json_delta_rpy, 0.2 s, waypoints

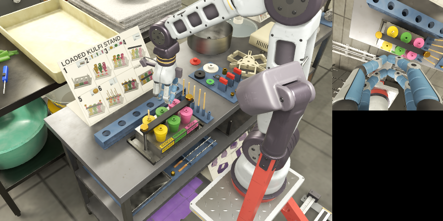R 595 60 285, 0 1 -100, 38 -92 -1, 0, tips 18 -7 146, 18 6 146, -18 6 146, -18 -7 146. Camera 36 609 992, 51 -50 -70, -70 -72 0

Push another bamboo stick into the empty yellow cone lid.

{"arm": {"position": {"x": -0.5, "y": -17.7, "z": -7.0}, "thumb": {"thumb_x": 0.0, "thumb_y": -2.0, "thumb_z": -1.0}, "index": {"index_x": 0.0, "index_y": 1.0, "index_z": -1.0}, "middle": {"middle_x": 0.0, "middle_y": 1.0, "middle_z": -1.0}, "ring": {"ring_x": 0.0, "ring_y": -1.0, "ring_z": -1.0}}}
